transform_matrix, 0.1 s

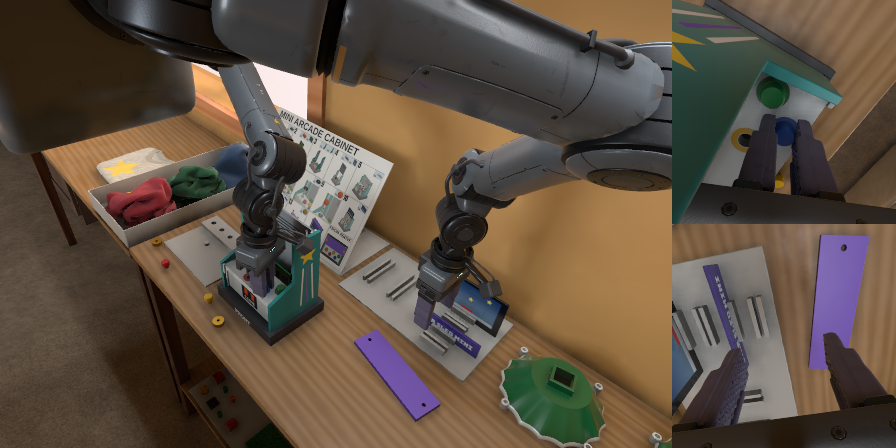R 403 -308 141, 0 0 -100, -100 0 0, 67. L 221 -25 109, 0 0 -100, -95 -33 0, 17. Base. Camera -122 -534 728, 58 55 -60, 71 -70 6
right matrix: -0.005 -1.000 0.003 0.403 -1.000 0.005 -0.001 -0.308 0.001 -0.003 -1.000 0.141; gripper: 0.067
left matrix: 0.327 -0.945 -0.001 0.221 -0.945 -0.327 0.003 -0.025 -0.003 0.000 -1.000 0.109; gripper: 0.017
base: 0.000 0.000 0.000

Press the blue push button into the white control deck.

left matrix: 0.328 -0.945 -0.002 0.221 -0.945 -0.328 0.003 -0.025 -0.003 0.001 -1.000 0.109; gripper: 0.000
